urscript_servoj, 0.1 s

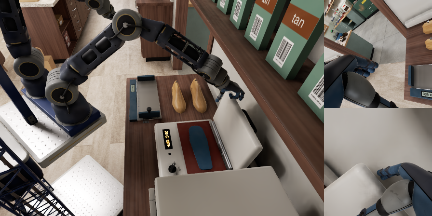R joints 34 48 -31 77 62 26 -51, 652 -660 1172, 7 -7 -100, 70 -70 9, 81, tips 13 -11 103, 20 89 104, 5 90 105, -8 34 56. L joints -28 1 4 116 -34 35 55, 602 -60 1311, 0 0 -100, -100 0 0, 81, tips 13 10 103, 18 -89 104, 3 -89 105, -11 -90 102. Torso joints 714. Camera -29 -821 1747, 56 43 -71, 62 -78 1
servoj([0.5888, 0.8361, -0.5377, 1.3469, 1.0872, 0.4614, -0.8951]) # right
rq_move(0) # right
set_thumb([0.013, -0.011, 0.103]) # right
set_index([0.020, 0.089, 0.104]) # right
set_middle([0.005, 0.090, 0.105]) # right
set_ring([-0.008, 0.034, 0.056]) # right
servoj([-0.4837, 0.0224, 0.0690, 2.0259, -0.5901, 0.6062, 0.9591]) # left
rq_move(0) # left
set_thumb([0.013, 0.010, 0.103]) # left
set_index([0.018, -0.089, 0.104]) # left
set_middle([0.003, -0.089, 0.105]) # left
set_ring([-0.011, -0.090, 0.102]) # left
set_torso([0.714])

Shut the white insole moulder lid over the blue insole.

servoj([0.5709, 0.8713, -0.5838, 1.3099, 1.0352, 0.5249, -0.8186]) # right
set_thumb([0.013, -0.010, 0.103]) # right
set_index([0.020, 0.090, 0.104]) # right
set_ring([-0.009, 0.034, 0.055]) # right
